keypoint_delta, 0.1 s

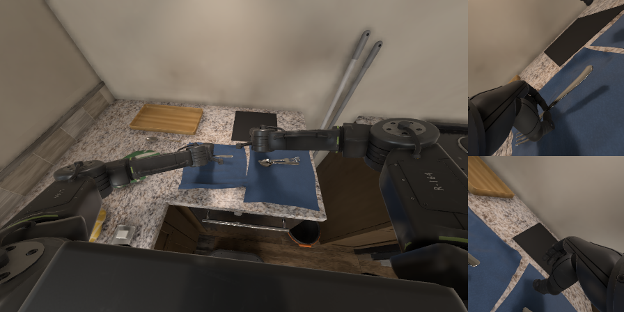R 82 527 443, 0 99 15, 0 -15 99, 37, tips 12 15 104, 17 64 105, 3 64 105, -10 65 102, -23 66 92. L -106 603 426, 0 99 10, -8 10 -99, 0, tips 14 -32 90, 16 -46 91, 5 -38 53, -9 -36 47, -19 -35 43. Base. Head 6 54. Camera 1541, 0 81 58, 100 0 0

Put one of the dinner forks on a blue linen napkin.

R500500500500501496500500505t500500500i500500500m500499500r500500500l500500500 L499501501t501493497i501507496m500500500r500500500l500500501 B500500500
